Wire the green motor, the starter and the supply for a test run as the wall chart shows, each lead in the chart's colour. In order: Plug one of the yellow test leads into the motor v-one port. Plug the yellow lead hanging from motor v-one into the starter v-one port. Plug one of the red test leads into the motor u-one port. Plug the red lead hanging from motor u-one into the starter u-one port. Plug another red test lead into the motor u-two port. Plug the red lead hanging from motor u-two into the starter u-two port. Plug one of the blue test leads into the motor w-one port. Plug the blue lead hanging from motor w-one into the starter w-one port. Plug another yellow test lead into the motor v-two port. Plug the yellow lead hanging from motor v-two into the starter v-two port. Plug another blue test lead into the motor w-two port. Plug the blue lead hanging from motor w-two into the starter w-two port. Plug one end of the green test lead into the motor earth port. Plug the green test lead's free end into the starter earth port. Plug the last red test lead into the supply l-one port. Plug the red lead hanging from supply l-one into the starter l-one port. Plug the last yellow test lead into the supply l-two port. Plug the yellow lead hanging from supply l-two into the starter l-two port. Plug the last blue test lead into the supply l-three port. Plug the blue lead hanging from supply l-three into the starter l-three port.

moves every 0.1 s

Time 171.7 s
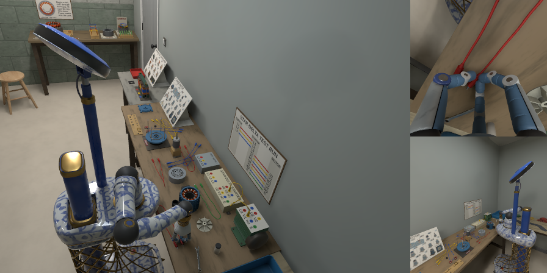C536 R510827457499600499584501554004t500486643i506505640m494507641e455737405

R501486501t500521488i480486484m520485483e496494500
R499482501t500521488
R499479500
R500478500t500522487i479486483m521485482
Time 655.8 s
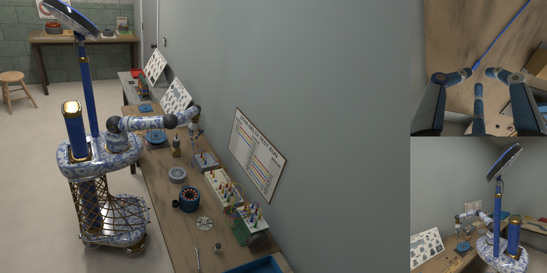C536 R517812662500600500402500481029t500477647i520511646m480511647e477732593

R500526501500499500500
R499526501500499500500e502515502
R500525501e502516502
R500520500e501512500
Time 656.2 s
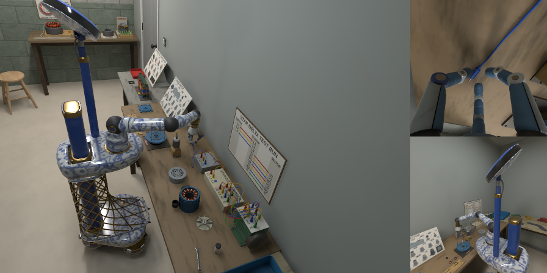C536 R516823662500600500402500479029t500477647i520511646m480511647e477738594

R500515500e501509501
R500511500
R500509500
R500508500
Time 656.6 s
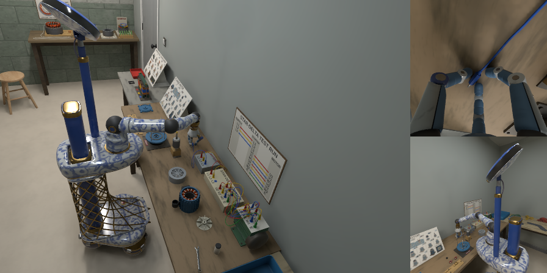C536 R516827662500600500402500480029t500478646i520512646m481512646e478741594

Ri500500501
hold
R500508499t500499500
Rt500502500i499499501m501499501
R502509500t500504499i496497499m505497499
R504509500t500515494i482490491m518490491
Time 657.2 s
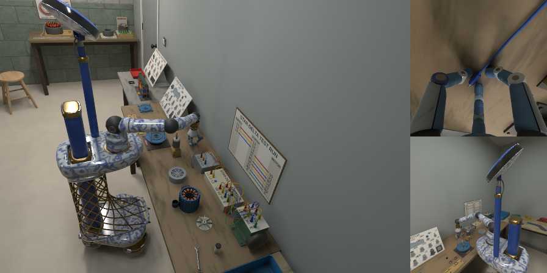C536 R517827662500600500402500479025t500480646i518511645m482511645e478741595

Rt500524487i471483481m529482480
R501506500t500523487i473484480m528483479
Rt500515493i485489489m514489490
Rt500510497i491493495m507492496
